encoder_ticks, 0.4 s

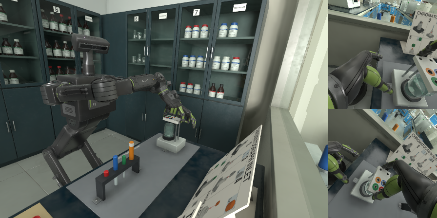R joints 100 0 -87 77 63 -90 83, 542 93 1023, 0 3 -100, 99 -12 0, 89, tips 16 -4 125, 24 101 126, 6 99 125, -10 43 56, -22 42 51. L joints 80 64 -86 103 70 -32 77, 573 204 955, 16 -70 -70, -97 -23 0, 96, tips 15 12 123, 24 -106 124, 6 -106 125, -10 -40 66, -21 -39 60. Torso joints 372. Base. Camera 833 -660 1310, -40 87 -29, 90 44 7
3188,2047,1064,2924,2760,1028,2998,89,16,-4,125,24,101,126,6,99,125,-10,43,56,-22,42,51,2956,2772,1075,3222,2843,1688,2927,96,15,12,123,24,-106,124,6,-106,125,-10,-40,66,-21,-39,60,372,0,0,2048

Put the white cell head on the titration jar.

3176,2049,1057,2931,2750,1035,3006,74,15,12,127,23,94,127,6,90,126,-10,43,56,-21,42,51,2956,2772,1075,3222,2843,1688,2927,96,15,13,123,24,-107,124,6,-107,126,-10,-40,66,-21,-39,60,372,0,0,2048
